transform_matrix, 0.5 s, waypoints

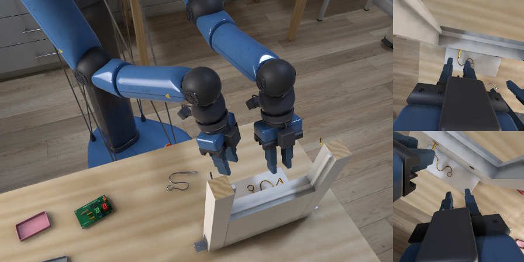R 618 -77 194, 33 9 -94, 31 -95 2, 31. L 701 14 187, 36 -10 -93, -40 -91 -6, 28. Base. Camera 857 -413 832, -44 43 -79, 69 72 1
right matrix: 0.892 0.311 0.329 0.618 0.298 -0.950 0.090 -0.077 0.341 0.018 -0.940 0.194; gripper: 0.031
left matrix: 0.844 -0.402 0.355 0.701 -0.395 -0.914 -0.096 0.014 0.363 -0.059 -0.930 0.187; gripper: 0.028
base: 0.000 0.000 0.000

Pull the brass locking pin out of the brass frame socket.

right matrix: 0.892 0.311 0.329 0.618 0.298 -0.950 0.090 -0.077 0.341 0.018 -0.940 0.193
left matrix: 0.846 -0.402 0.349 0.717 -0.397 -0.913 -0.090 0.008 0.355 -0.062 -0.933 0.145
base: 0.000 0.000 0.001
